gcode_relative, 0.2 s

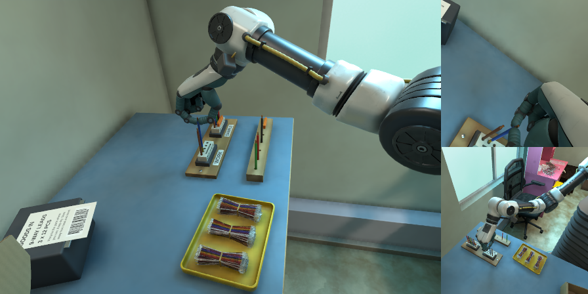R 619 -320 107, 6 5 -100, 94 34 8, 0, tips 17 38 106, 19 53 108, 7 45 62, -10 42 56, -22 41 51. Camera 259 66 415, 50 -64 -58, -82 -56 -10

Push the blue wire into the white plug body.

G91 G1 X0.5 Y0.8 Z-4.6 A0.0 B0.0 C0.0 S0.5
